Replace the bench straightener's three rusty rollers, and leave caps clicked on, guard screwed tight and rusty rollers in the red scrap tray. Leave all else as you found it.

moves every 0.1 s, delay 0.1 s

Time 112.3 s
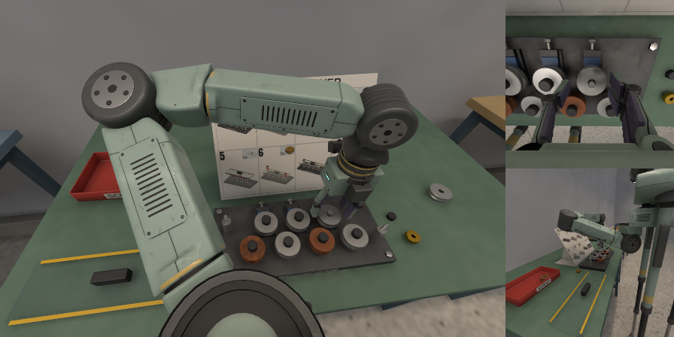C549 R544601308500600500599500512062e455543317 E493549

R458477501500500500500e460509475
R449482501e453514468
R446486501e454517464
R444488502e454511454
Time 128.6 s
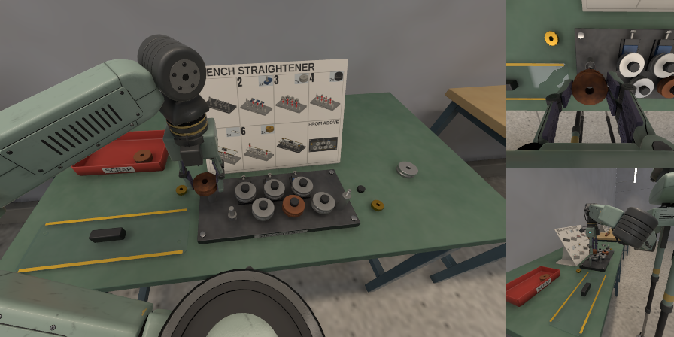C549 R471590320501600500599499512053e412549255 E493549

R446504528e501495490
R447505528
R447505528
R448505528
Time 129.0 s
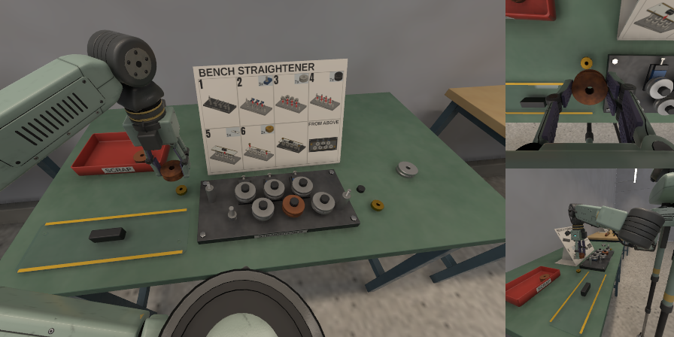C549 R449592332501600500599499512053e411549251 E493549

R449505527
R448505527
R447505528
R448505528
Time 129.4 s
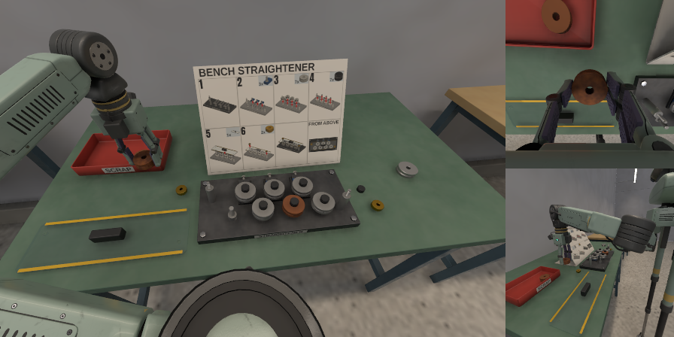C549 R428594343501600500599499512053e411553255 E493549

R449505528
R448506529
R449507528
R451510527
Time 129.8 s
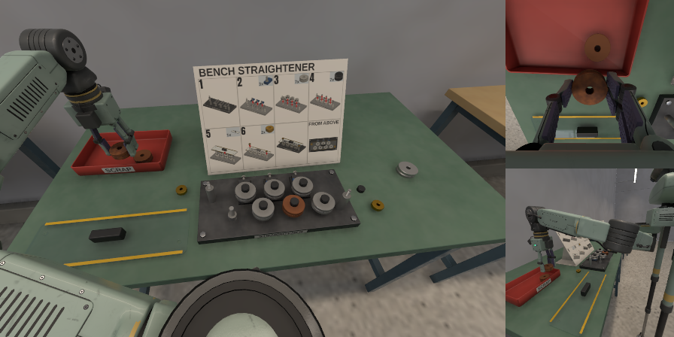C549 R407597354501600500599499512053e412555265 E493549

R456513524
R469516517
R482515511
R493510505
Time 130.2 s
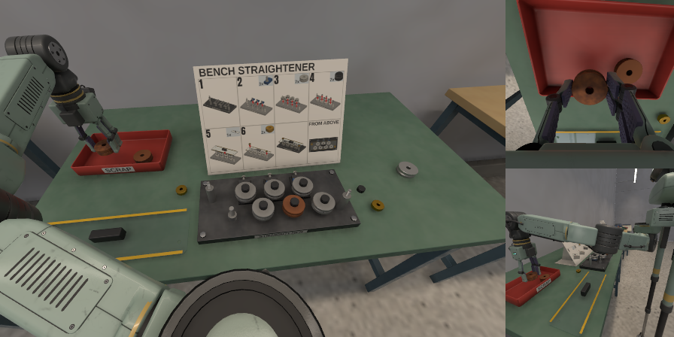C549 R391603362501600500599499512053e415558276 E493549

hold
hold
hold
hold
hold
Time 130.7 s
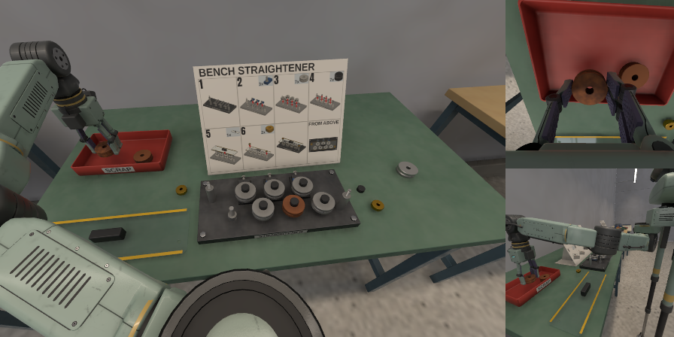C549 R390605363500600500599500512053e415559277 E493549

R500505500
R500511500
R500517500
R501518500
R501520500
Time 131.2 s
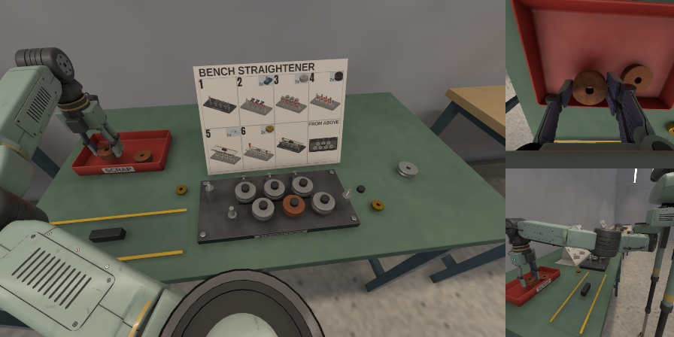C549 R390609363500600500599500512053e414561277 E493549

R500519500
R499514500
R500507500500500500511
hold
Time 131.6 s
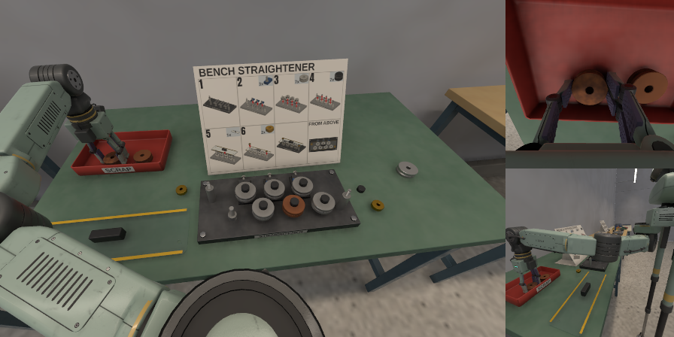C549 R390617363500600500599500512053e414565276 E493549

hold
R500501500
hold
hold
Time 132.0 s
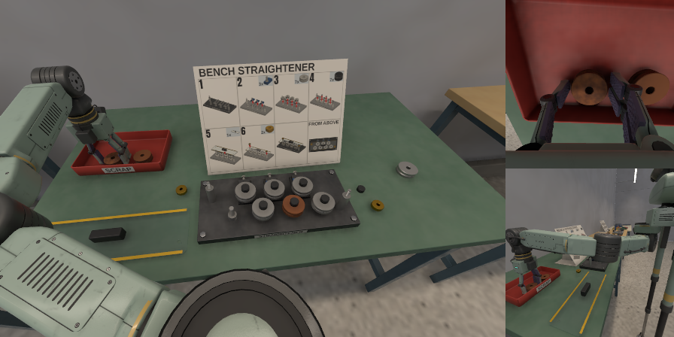C549 R390617363500600500599500512064e414565276 E493549

hold
R500490500
R501478499500500500504
R504463498
R509455496
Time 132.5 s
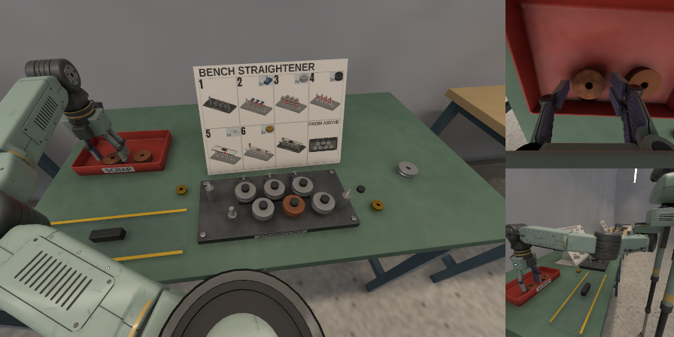C549 R391609363500600500599500512068e414561276 E493549

R522457491
R536466485
R547479481
R551489480
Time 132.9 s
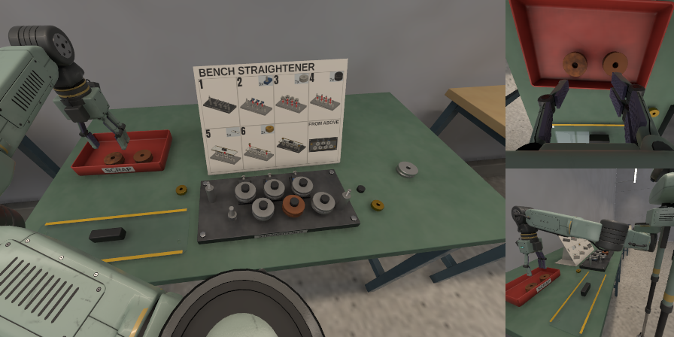C549 R401596359499600501599500512068e414555272 E493549

R553497481e495500481
R555501482
R556502482
R556502483
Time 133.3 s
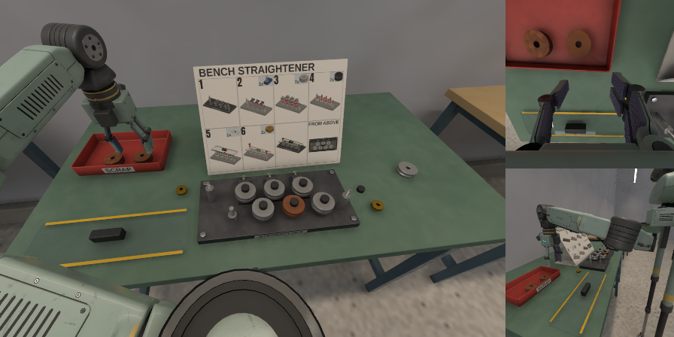C549 R423594351499600501599501512068e412553263 E493549

R557502484
R556503486
R558502487
R558502488
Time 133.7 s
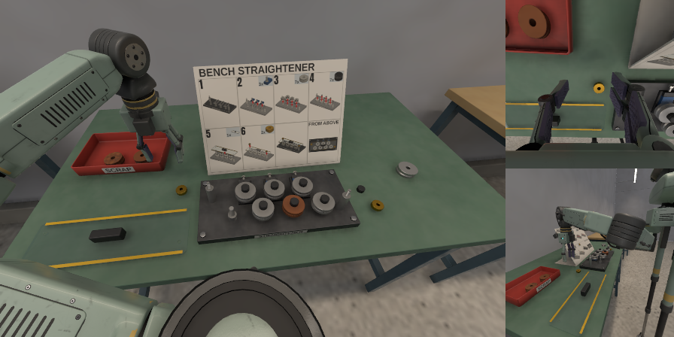C549 R446595344499600501599501512068e412552261 E493549

R557502488
R557502489
R558502491
R559502492
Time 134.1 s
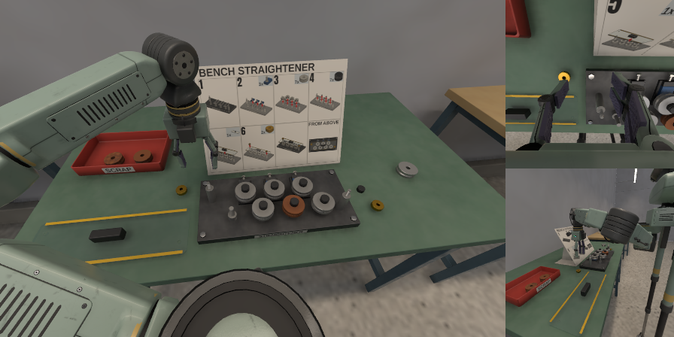C549 R472596339499600500599501512068e416547269 E493549

R558502494
R559502495
R559502496e521493539
R559502497e522506546
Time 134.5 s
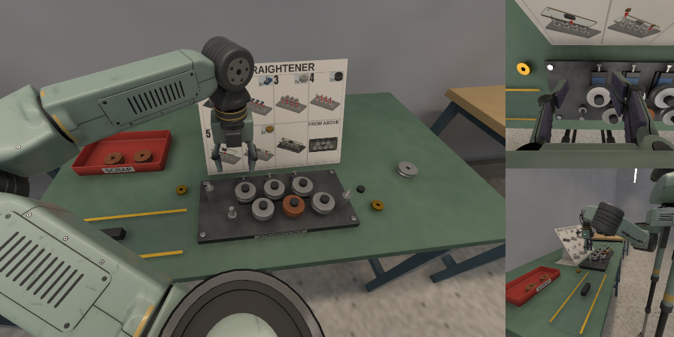C549 R492597337499600500599501512068e421542279 E493549

R557502498e525506546
R558502499e532498544
R558501500e536500544
R558501501e539508546
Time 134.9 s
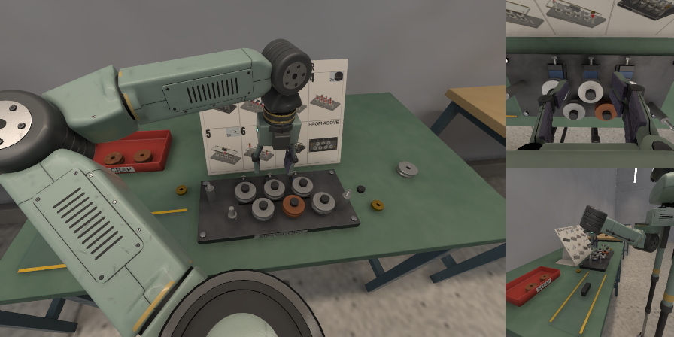C549 R516597336499600500599501512068e432542297 E493549

R558502503e543505542
R558502504e546497535
R558502504e549496531
R557501505e550510533
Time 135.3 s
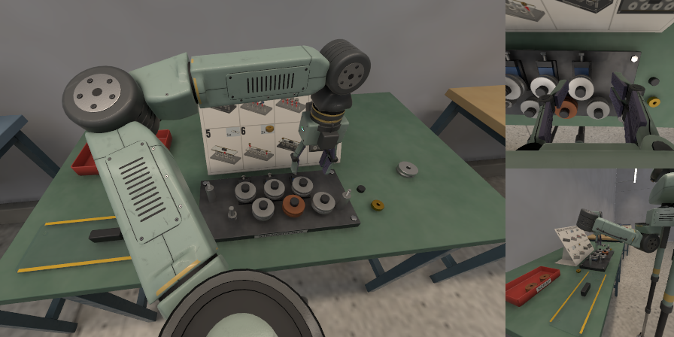C549 R543598337499600500599501512068e455542317 E493549

R557502507e551513530
R557502509e552506523
R557502510e554500517
R557501510e555501513
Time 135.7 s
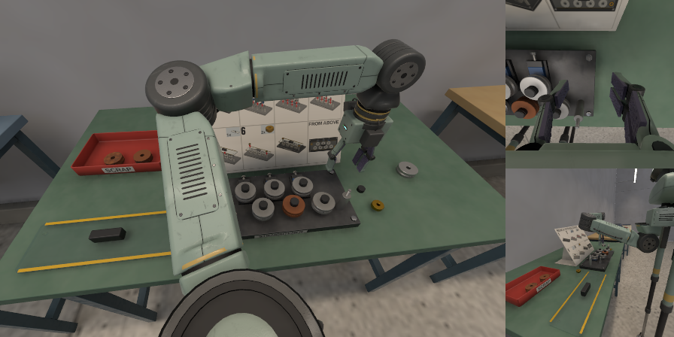C549 R563599339500600499599501512068e472546326 E493549

R557502512
R557502513501501499500
R555501514
R555502515
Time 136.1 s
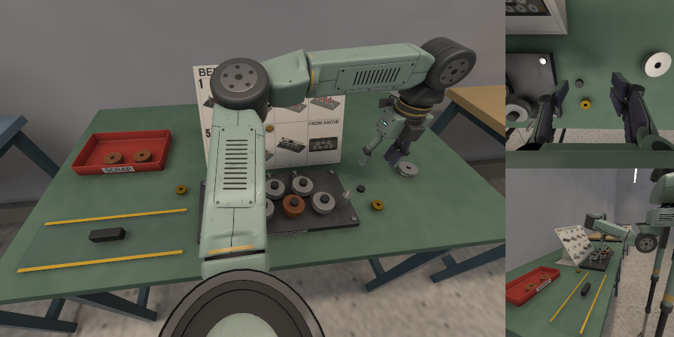C549 R587599344499600499599501511068e495546330 E493549

R556504517
R555508517
R550515517
R543521515
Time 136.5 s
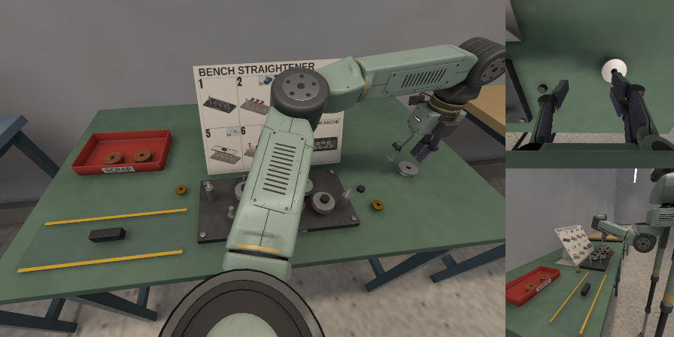C549 R612602350500600499599501511068e525551327 E493549

R527523511
R513521507
R503512504
hold
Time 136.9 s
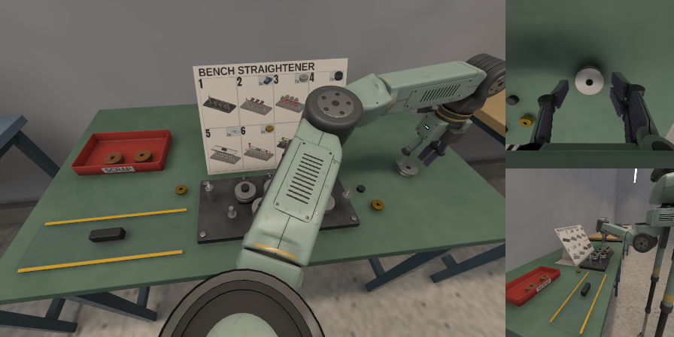C549 R619610353500600500599500511068e534556325 E493549

hold
hold
hold
R499502498
R499505496e498497501
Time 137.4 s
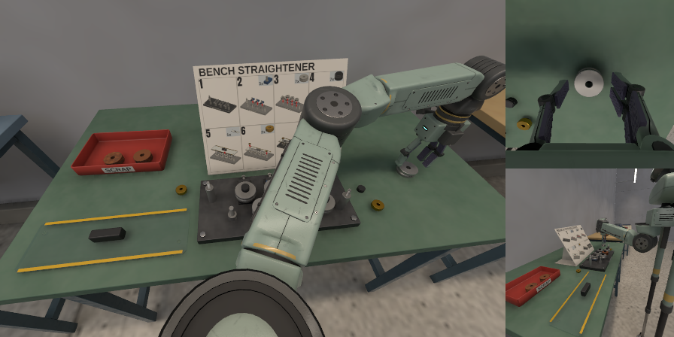C549 R619610353500600500599500511068e533556326 E493549

R499513496
R500519499
R500519500
R500510501
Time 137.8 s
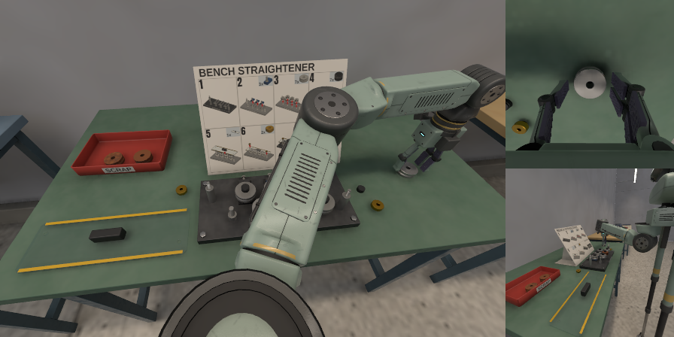C549 R619615352500600500599500511068e532557326 E493549

R500503500
hold
R500500500500500500474
hold
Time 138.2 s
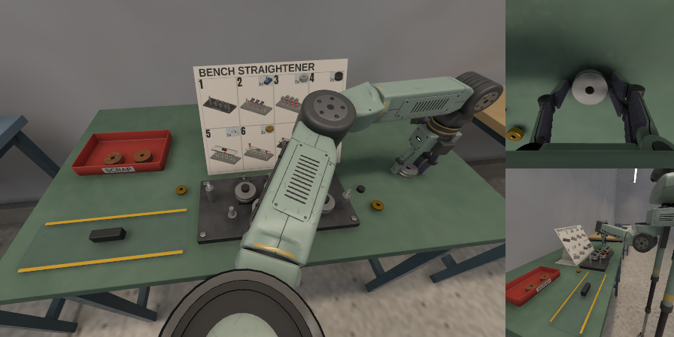C549 R619618352500600500599500511068e532558327 E493549

hold
R500500500
hold
hold
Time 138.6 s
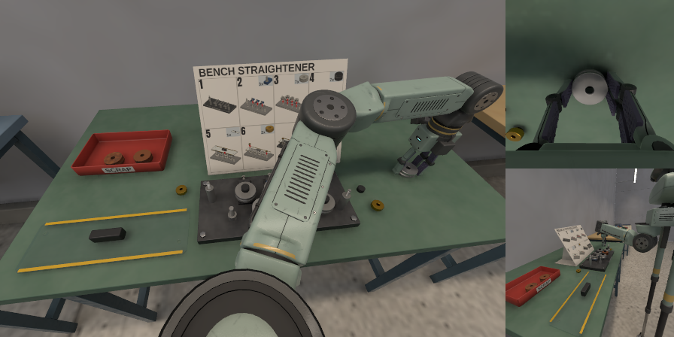C549 R619618352500600500599500511053e532558327 E493549

hold
hold
hold
hold
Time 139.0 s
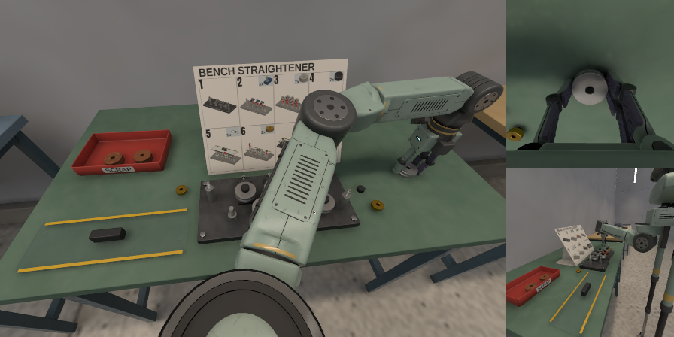C549 R619618352500600500599500511053e532558327 E493549

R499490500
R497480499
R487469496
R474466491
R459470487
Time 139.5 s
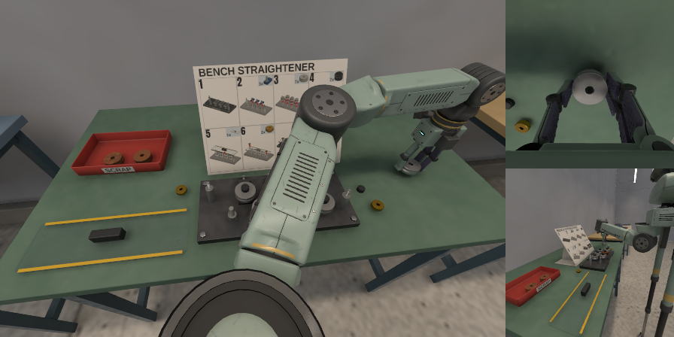C549 R615610351500600501599500511053e526552327 E493549

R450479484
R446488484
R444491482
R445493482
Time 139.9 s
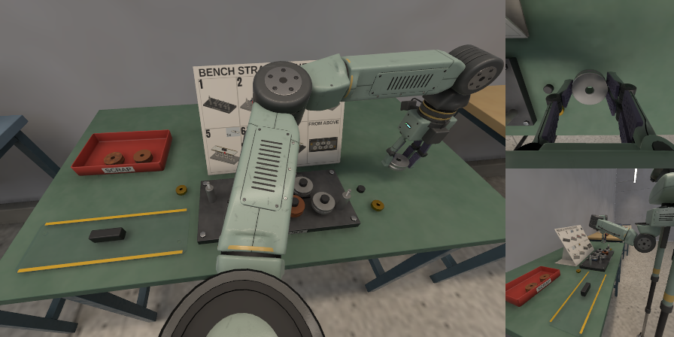C549 R598602346501600501599499511053e509547330 E493549

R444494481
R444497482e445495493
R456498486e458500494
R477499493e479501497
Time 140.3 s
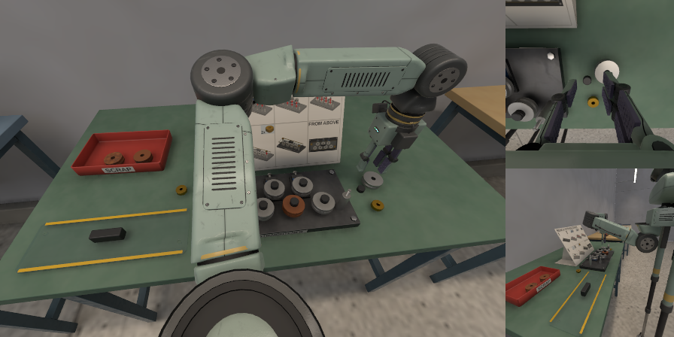C549 R576600339501600501599499511042e486543328 E493549

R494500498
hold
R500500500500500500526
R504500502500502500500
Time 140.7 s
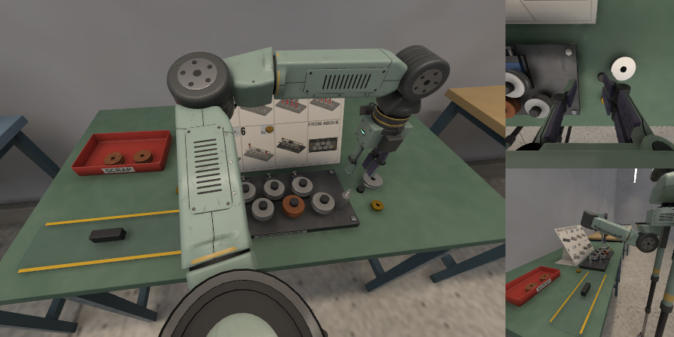C549 R570600337500600500599499511042e480543327 E493549

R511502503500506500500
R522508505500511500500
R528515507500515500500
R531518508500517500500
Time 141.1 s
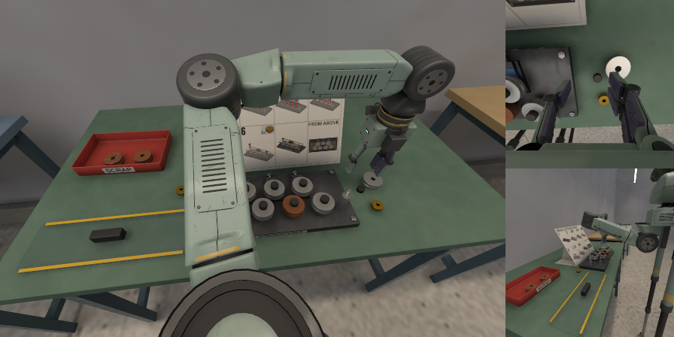C549 R575601338501600500600499503065e484544329 E493549

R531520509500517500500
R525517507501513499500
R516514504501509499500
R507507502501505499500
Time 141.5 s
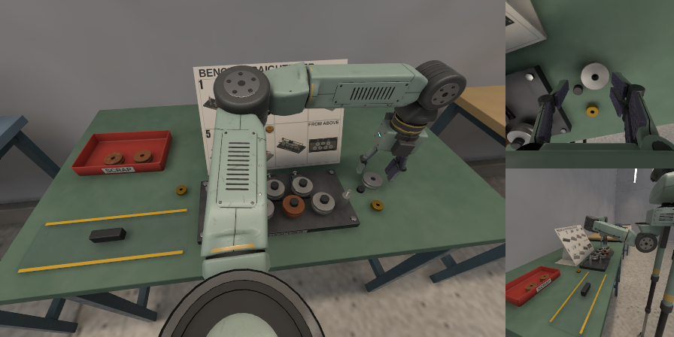C549 R587609341500600500598500481068e496550332 E493549

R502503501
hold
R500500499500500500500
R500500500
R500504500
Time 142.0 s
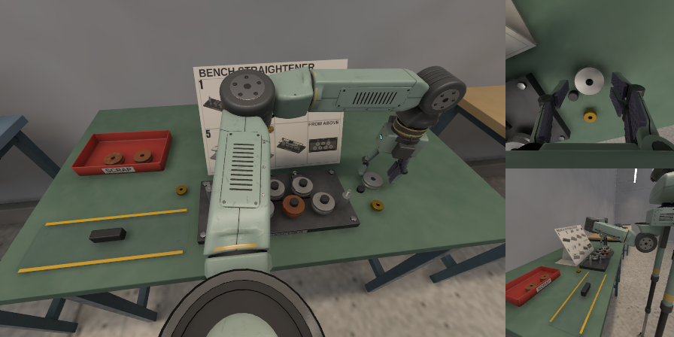C549 R588611342501600501597499476068e498551332 E493549

R499510500499500501500
R499515499
R500516500
R500512500
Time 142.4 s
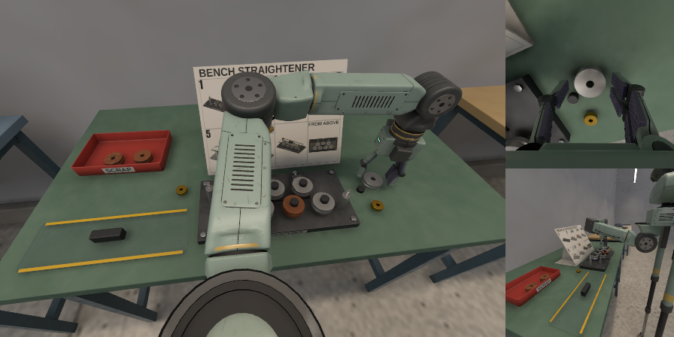C549 R588615342500600500597500476068e498554333 E493549

R500508500
R500504500
hold
hold
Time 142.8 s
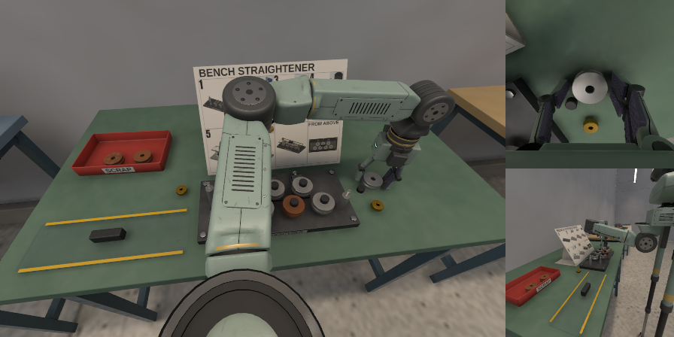C549 R588618342500600500597500476068e498555333 E493549

R500500500500500500474
hold
hold
hold
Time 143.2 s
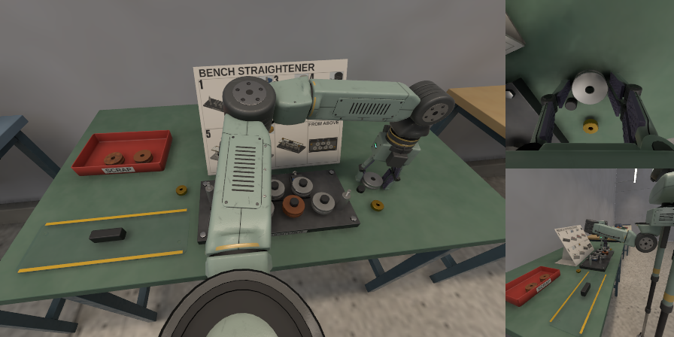C549 R588618342500600500597500476055e498555333 E493549

hold
hold
hold
hold
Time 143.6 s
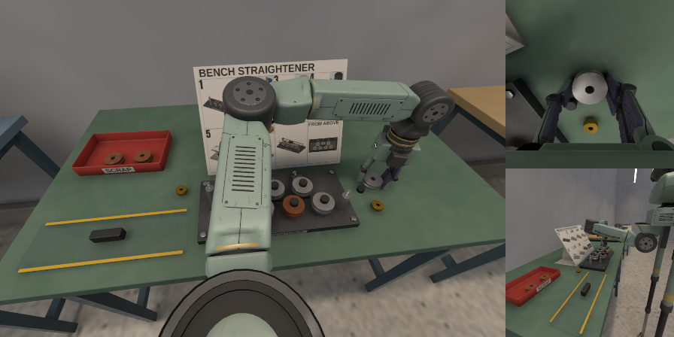C549 R588618342500600500597500476053e498555333 E493549

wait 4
R500500499
hold
hold
hold
R500491499
R498481499500499500500
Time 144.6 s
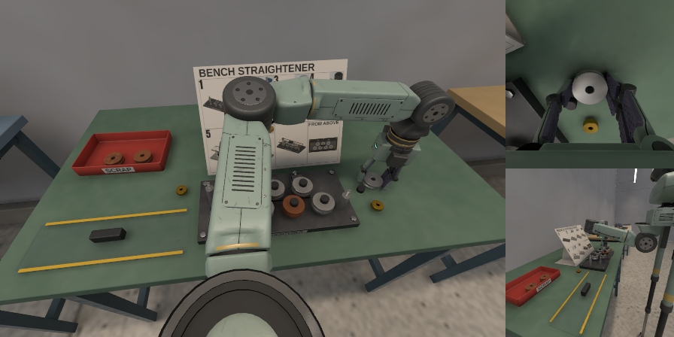C549 R588617341500600500597500476053e498554333 E493549

R491467497500498500500
R481461494500496500500
R468464490500496500500
R457474487500495500500
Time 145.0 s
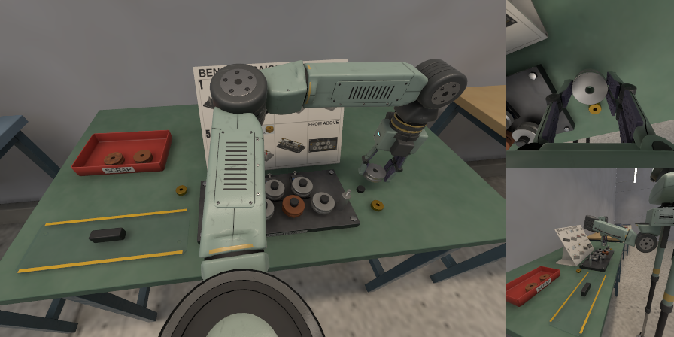C549 R583605340500600500598500480053e494549331 E493549

R450483485500495500500e451492490
R448489485499495501500
R448493484499495501500
R448494484499495501500
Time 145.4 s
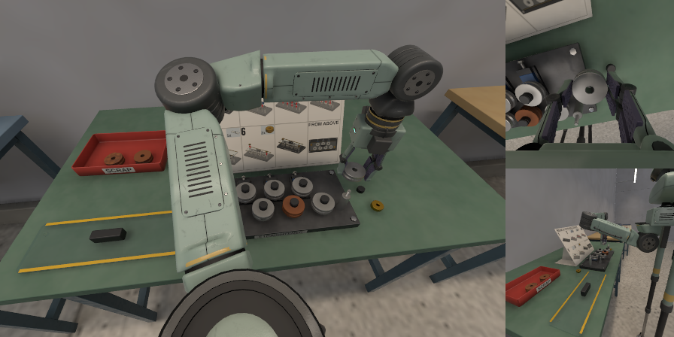C549 R563599334500600500599500487053e475545327 E493549

R446494483499495500500
R446494483499495500500
R447495484499495501500
R446494484499495501500e452507468
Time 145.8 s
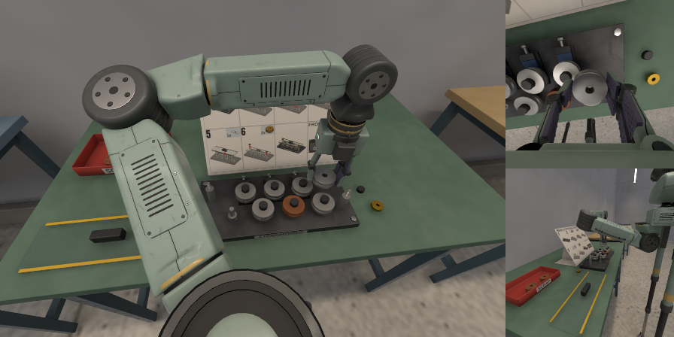C549 R541597327501600500600499493053e454544317 E493549

R447494484499495501500
R446494483500495500500
R447495483500496500500
R447495483499496501500
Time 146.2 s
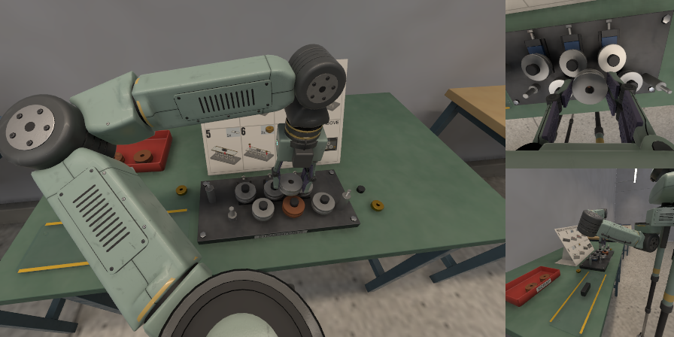C549 R520594320501600501600499500053e435547303 E493549

R447496484499495501500e463508447
R447498484499495501500e465504439
R451505485499495500500e472507441
R456511487499496500500e478502440
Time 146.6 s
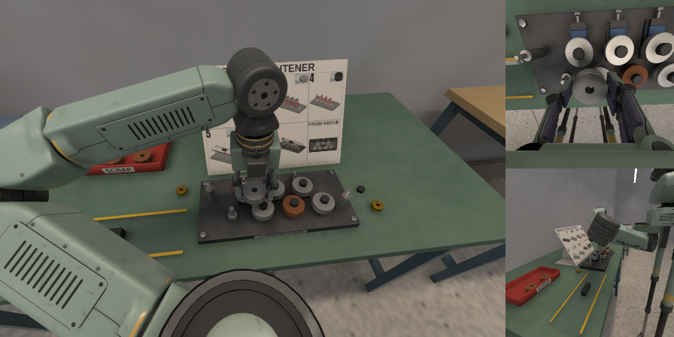C549 R498594314500600500600500507053e419550281 E493549

R471516491500497500500e488501458
R484516495500498501500
R495511499
hold
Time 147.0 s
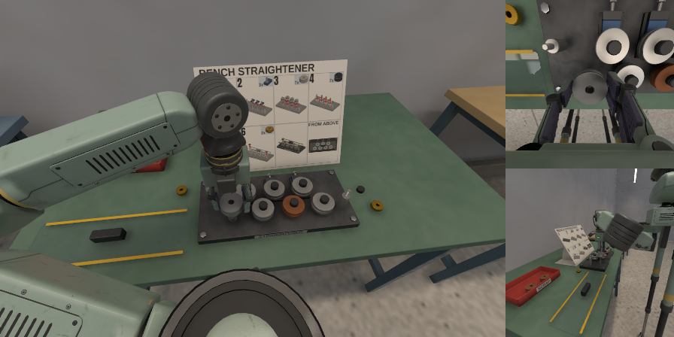C549 R488601311500600500599500511053e412553263 E493549

hold
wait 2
R500500500
R500501500
R500503500
